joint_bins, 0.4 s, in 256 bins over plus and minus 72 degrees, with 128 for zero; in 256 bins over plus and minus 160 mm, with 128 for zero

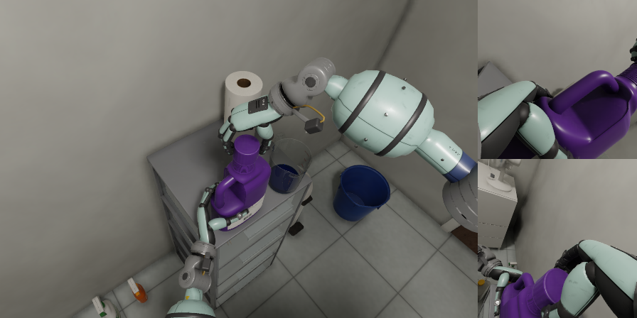R joints 98 -16 -83 48 111 -66 -34, 517 267 309, 1 1 -100, -9 100 1, 51, tips 16 10 124, 24 77 125, 6 76 125, -10 44 55. L joints -18 12 10 107 -40 15 142, 502 284 103, 72 -69 10, -67 -73 -14, 83, tips 17 3 125, 22 -96 125, 5 -95 126, -12 -93 122. Torso joints 501. Camera 102 260 838, 59 2 -81, 13 -99 6

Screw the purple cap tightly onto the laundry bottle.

127 128 128 128 127 128 128 97 128 128 128 128 128 128 128 128 128 128 128 128 129 128 128 129 129 128 128 182 128 128 128 128 128 128 128 128 128 128 128 128 128
